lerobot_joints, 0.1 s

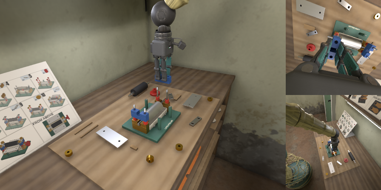R joints 147 17 2 106 -23 -42 20, 721 -326 191, 0 0 -100, 18 98 0, 20. Torso joints 609. Base. Camera 519 302 464, 38 -79 -48, -91 -40 -5
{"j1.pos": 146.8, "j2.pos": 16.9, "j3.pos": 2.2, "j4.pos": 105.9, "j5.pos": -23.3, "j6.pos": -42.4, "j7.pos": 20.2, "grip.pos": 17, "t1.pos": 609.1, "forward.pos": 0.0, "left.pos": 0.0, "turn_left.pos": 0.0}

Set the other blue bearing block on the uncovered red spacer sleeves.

{"j1.pos": 145.7, "j2.pos": 16.3, "j3.pos": 2.3, "j4.pos": 106.2, "j5.pos": -22.9, "j6.pos": -41.1, "j7.pos": 21.0, "grip.pos": 9, "t1.pos": 609.1, "forward.pos": 0.1, "left.pos": 0.0, "turn_left.pos": 0.0}
